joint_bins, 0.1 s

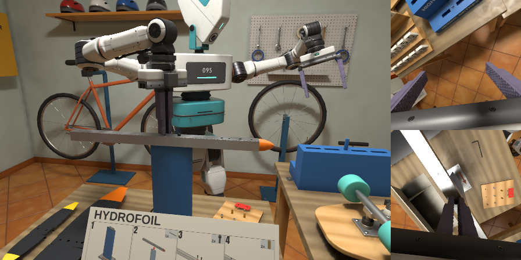R joints 111 55 -97 91 -78 100 -158, 483 -326 405, 0 0 -100, -25 97 -1, 9. L joints 125 72 -97 108 -87 99 -25, 457 392 480, 34 8 -94, -80 -50 -33, 128. Torso joints 376. Base. Camera 1102 -547 588, -86 44 -27, 46 89 1

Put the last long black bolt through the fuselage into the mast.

132 128 122 128 130 125 172 0 128 128 128 128 128 128 128 255 129 128 128 128
